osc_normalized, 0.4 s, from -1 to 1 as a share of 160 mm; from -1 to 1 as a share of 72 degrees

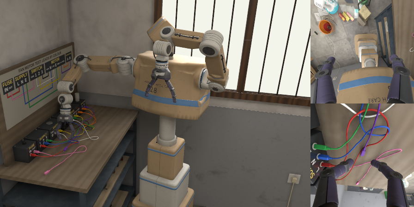R 311 -535 77, 27 12 -96, -40 92 0, 40, tips 0 -29 146, 0 28 146. L 276 69 452, 0 0 -100, 0 -100 0, 126, tips 0 75 146, 0 -74 147. Base. Camera 1509 635 981, -83 -40 -38, -45 89 3

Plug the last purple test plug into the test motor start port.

[0.045, 0.014, -0.061, 0.004, 0.004, 0.005, 0.36, 0.000, 0.000, 0.000, 0.000, 0.000, 0.000, -0.005, -0.001, 0.001, 0.000, 0.000, 0.000, -1.00, 0.000, 0.000, 0.000, 0.000, 0.000, 0.000, 0.000, 0.000, 0.000]
